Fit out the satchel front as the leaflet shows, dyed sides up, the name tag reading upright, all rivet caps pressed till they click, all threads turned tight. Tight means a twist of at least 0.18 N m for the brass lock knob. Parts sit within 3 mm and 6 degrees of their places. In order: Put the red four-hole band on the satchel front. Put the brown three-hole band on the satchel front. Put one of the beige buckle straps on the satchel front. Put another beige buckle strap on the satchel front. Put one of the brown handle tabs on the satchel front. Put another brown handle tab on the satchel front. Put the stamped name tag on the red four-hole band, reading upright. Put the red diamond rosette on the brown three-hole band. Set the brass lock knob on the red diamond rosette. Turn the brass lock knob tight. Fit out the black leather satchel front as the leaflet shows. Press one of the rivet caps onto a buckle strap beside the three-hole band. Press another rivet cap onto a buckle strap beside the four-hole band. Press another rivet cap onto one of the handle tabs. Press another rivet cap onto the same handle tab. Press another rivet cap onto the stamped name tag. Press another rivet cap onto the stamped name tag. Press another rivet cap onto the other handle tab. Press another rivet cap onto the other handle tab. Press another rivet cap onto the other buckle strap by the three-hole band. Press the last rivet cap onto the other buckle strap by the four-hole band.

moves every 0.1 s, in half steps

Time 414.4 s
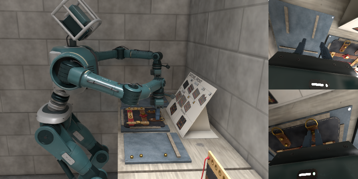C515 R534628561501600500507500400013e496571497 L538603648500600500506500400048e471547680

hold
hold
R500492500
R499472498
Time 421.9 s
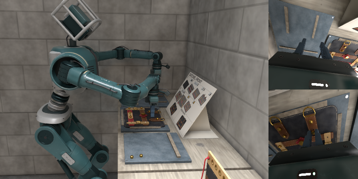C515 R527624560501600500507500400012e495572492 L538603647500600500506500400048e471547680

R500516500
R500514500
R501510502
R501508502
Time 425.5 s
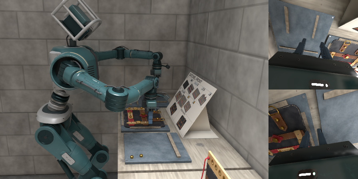C515 R520620526501600500507500400027e482567465 L538603647500600500506500400048e471547680

R478502381
R478500381
R478500378
R477500380
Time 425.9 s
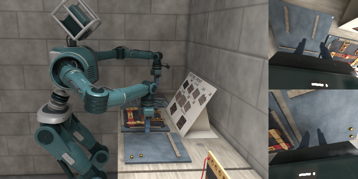C515 R515620501501600500507500400027e466563448 L538603647500600500506500400048e471547680

R478500381
R480500380
R480500380
R479504390
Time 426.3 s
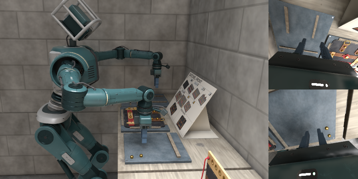C515 R510620475501600500507500400027e448558439 L538603647500600500506500400048e471547680

R483510409
R490518441499500498500
R495520472
R498516490
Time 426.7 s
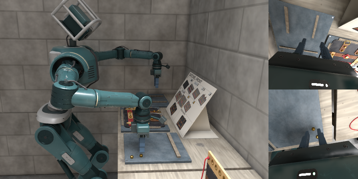C515 R508623465501600500508500400027e440555436 L538603648500600500506500400048e471547680

R500510497
R500506500
hold
hold
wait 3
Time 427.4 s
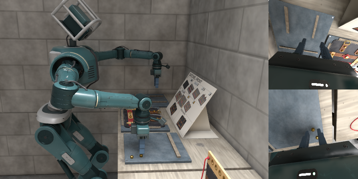C515 R508624464501600499508499400027e440555436 L538603647500600500506500400048e471547680

R500514500
R498526501
R498530501
R498524501
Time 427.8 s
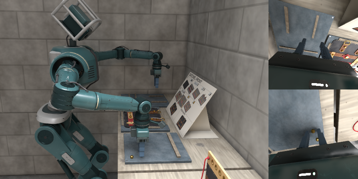C515 R508628465501600499508499400027e441556437 L538603647500600500506500400048e471547680

R500514500
R500506500
hold
hold
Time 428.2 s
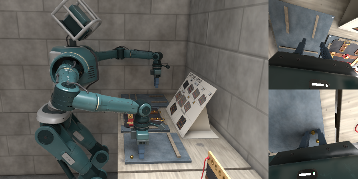C515 R508630465501600499508499400027e441556437 L538603647500600500506500400048e471547680

R500500500500500500479
hold
hold
hold
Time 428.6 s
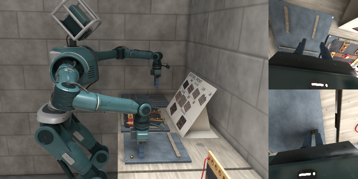C515 R508630465501600499508499400013e441556437 L538603647500600500506500400048e471547680

hold
hold
R500496500
R500480500
R500462507
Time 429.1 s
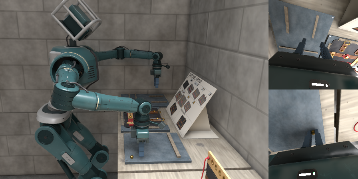C515 R508628465501600499508499400012e441556437 L538603647500600500506500400048e471547680

R503450532
R506450561
R508468592
R510488612e565520523
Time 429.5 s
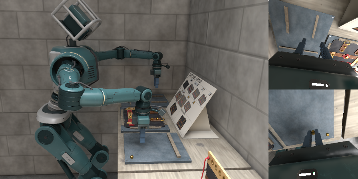C515 R510619480501600499507499400012e445557438 L538603648500600500506500400048e471547680

R510500620501500502500e576524532
R512500621e583524542
R510500622
R510500622
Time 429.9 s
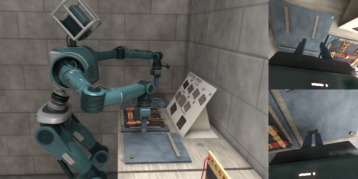C515 R512619506501600500507499400012e463562446 L538603647500600500506500400048e471547680

R510500620
R510500620
R512500621500500500500
R511500617
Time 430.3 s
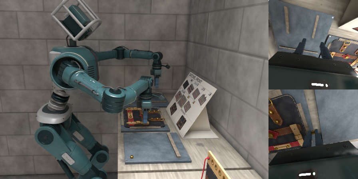C515 R515619531501600500507500400012e480568462 L538603647500600500506500400048e471547680

R508500602
R506500579
R504506551
R501510526
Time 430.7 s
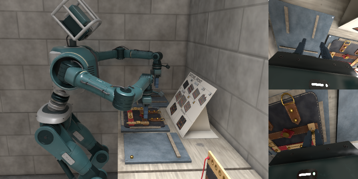C515 R516620546501600500507499400012e489570476 L538603648500600500506500400048e471547680

R501510509
R501506502
R500504500
hold
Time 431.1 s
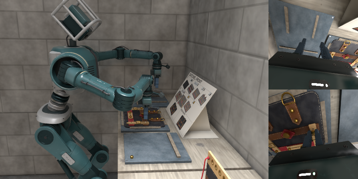C515 R516621547501600500507500400012e489571477 L538603647500600500506500400048e471547680

R500500500
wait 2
R501506502
R501514502
R500518500
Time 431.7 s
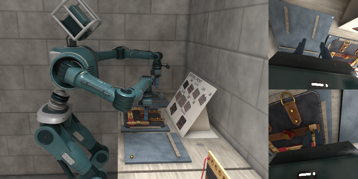C515 R516623547501600500507500400012e489572478 L538603648500600500506500400048e471547680

R500516500
R500512500
R500510500
R500510500
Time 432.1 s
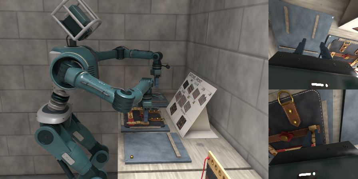C515 R516626547501600500507500400012e489573478 L538603648500600500506500400048e471547680

R500508500
hold
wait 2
R500506500
R500510500
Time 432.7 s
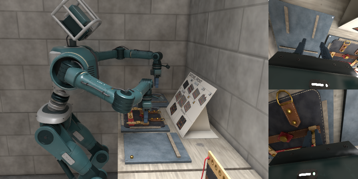C515 R516627547501600500507500400012e489573478 L538603647500600500506500400048e471547680

R500510500
R500512500
R500508500
R500502500
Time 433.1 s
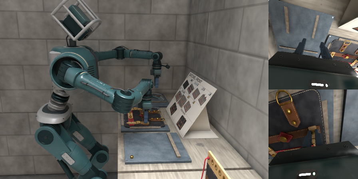C515 R516627547501600500507500400012e489574478 L538603647500600500506500400048e471547680

R500498500
R500496500
R500494500
hold
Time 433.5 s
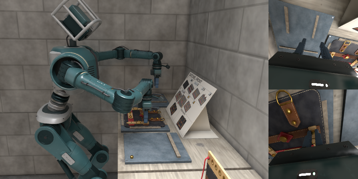C515 R516627547501600500507500400012e489573478 L538603648500600500506500400048e471547680

hold
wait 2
R500498500500500500511
hold
hold
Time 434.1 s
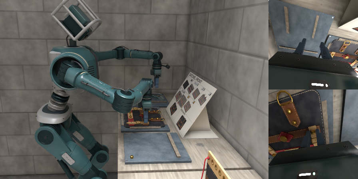C515 R516626547501600500507500400023e489573478 L538603647500600500506500400048e471547680

hold
R500490500e504486499
R500470497e505480497
R495462472
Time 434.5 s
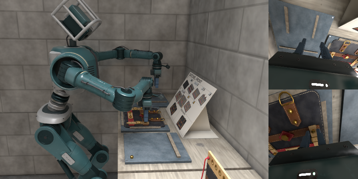C515 R517623547501600500507500400023e489571477 L538603648500600500506500400048e471547680

R486472432
R479486397500500500504
R475496383
R475500381
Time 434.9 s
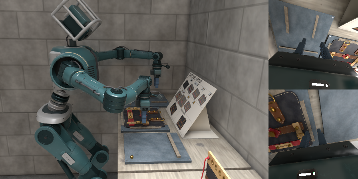C515 R512619528502600500507500400027e479567461 L538603647500600500506500400048e471547680

R477502380
R476502378
R477500380
R476500378
